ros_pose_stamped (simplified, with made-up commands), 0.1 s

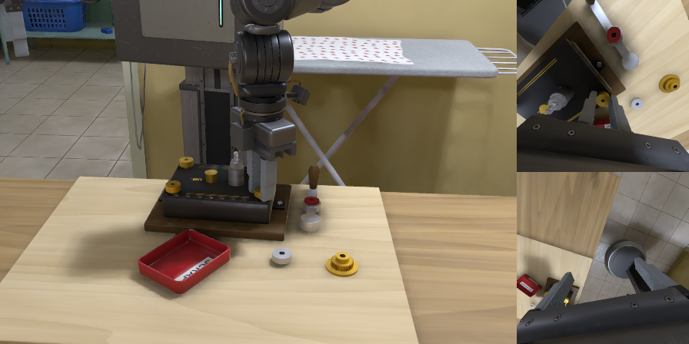R 457 -193 1137, 1 1 -100, -73 -68 -1, 110. L 551 270 962, 0 0 -100, 68 73 0, 23. Base. Camera 1326 458 1390, -87 -22 -45, -25 97 1
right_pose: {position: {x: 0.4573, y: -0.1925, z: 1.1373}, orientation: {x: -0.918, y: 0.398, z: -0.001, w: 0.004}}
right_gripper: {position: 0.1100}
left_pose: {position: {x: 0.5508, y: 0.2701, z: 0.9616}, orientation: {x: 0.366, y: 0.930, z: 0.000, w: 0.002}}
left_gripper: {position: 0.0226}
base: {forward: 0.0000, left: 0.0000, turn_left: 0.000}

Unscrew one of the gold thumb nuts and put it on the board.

right_pose: {position: {x: 0.4570, y: -0.1923, z: 1.1375}, orientation: {x: -0.918, y: 0.398, z: -0.002, w: 0.004}}
left_pose: {position: {x: 0.5495, y: 0.2704, z: 0.9613}, orientation: {x: 0.122, y: 0.993, z: 0.000, w: 0.002}}
left_gripper: {position: 0.0002}
base: {forward: 0.0001, left: 0.0000, turn_left: 0.000}
